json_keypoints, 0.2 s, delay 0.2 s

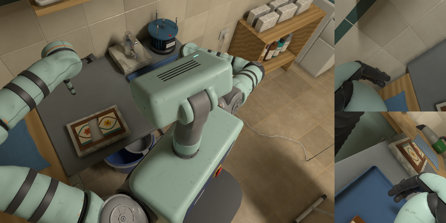R 307 -372 67, 1 3 -100, 29 96 3, 71, tips 13 -2 104, 17 81 106, 3 81 105. L 438 42 399, 0 0 -100, -100 0 0, 81, tips 13 10 103, 18 -89 104, 3 -90 105. Base. Camera -89 246 1016, 29 -45 -84, -80 -60 5
{"right": {"points": [305.8, -375.4, 187.0, 293.7, -415.8, 65.9, 319.7, -328.8, 68.3], "thumb": [12.7, -2.3, 104.5], "index": [17.5, 81.2, 105.7], "middle": [3.0, 81.0, 105.5]}, "left": {"points": [437.6, 41.9, 519.0, 387.2, 41.9, 399.1, 487.8, 41.9, 399.0], "thumb": [12.7, 10.3, 103.3], "index": [17.8, -89.0, 104.3], "middle": [3.4, -89.5, 105.2]}, "base": [0.0, 0.0, 0.000]}

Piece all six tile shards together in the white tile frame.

{"right": {"points": [299.5, -398.2, 163.7, 287.5, -440.1, 43.0, 312.8, -352.8, 44.4], "thumb": [12.7, -2.2, 104.5], "index": [17.5, 81.4, 105.7], "middle": [3.0, 81.2, 105.5]}, "left": {"points": [438.2, 42.2, 518.8, 387.9, 42.2, 398.8, 488.5, 42.3, 398.8]}, "base": [-0.1, 0.0, 0.000]}
